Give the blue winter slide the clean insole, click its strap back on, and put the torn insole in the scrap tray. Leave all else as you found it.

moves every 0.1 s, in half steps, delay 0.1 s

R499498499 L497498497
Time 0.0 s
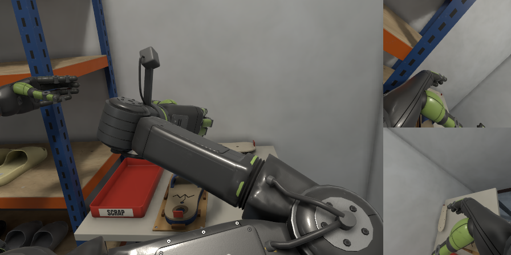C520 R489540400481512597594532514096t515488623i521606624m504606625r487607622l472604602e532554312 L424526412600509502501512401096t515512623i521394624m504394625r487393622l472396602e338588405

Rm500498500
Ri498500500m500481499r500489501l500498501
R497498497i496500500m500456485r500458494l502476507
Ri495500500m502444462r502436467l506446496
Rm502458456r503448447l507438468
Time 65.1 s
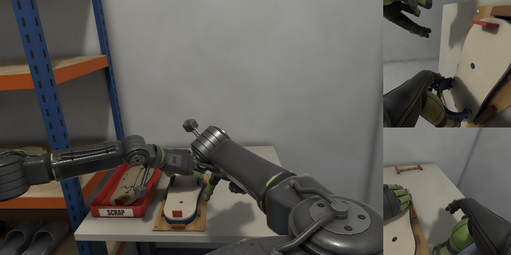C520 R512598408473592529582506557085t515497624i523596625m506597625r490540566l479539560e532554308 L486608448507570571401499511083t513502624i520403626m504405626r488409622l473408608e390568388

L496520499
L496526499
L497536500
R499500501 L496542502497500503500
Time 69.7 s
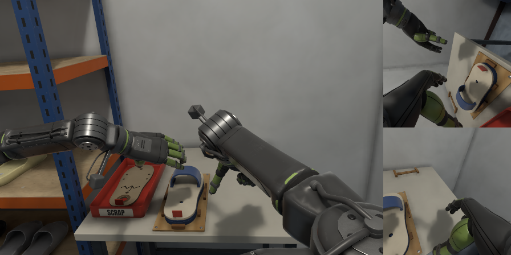C520 R516588400473592529582506557085t515497624i523596625m506597625r490540566l479539560e535551300 L472583420507571570401499511096t515511623i521396625m503395625r488395622l472397603e370556395

hold
hold
hold
hold
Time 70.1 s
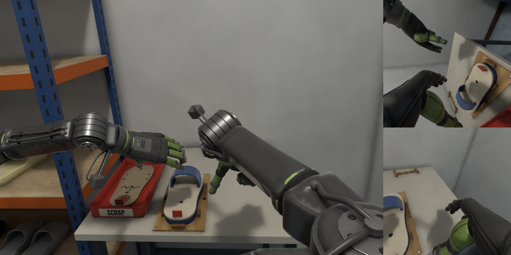C520 R516588400473592529582506557085t515497624i523596625m506597625r490540566l479539560e535551300 L472583420507571570401499511096t515511623i521396625m503395625r488395622l472397603e370556395

done
